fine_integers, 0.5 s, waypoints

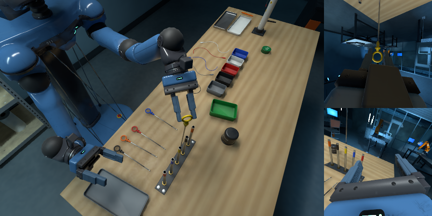R 608 -379 265, 99 12 -2, 12 -86 49, 94. L 769 -177 412, 54 -64 -54, 81 58 11, 32. Camera 828 -449 844, -26 51 -82, 89 45 0
60751,-37870,26482,19676,6479,19903,9366,76862,-17680,41221,10494,19063,-4255,3170

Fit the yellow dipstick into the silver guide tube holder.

60759,-37877,26474,19677,6479,19902,9366,76847,-17639,27585,10479,19077,-4285,0
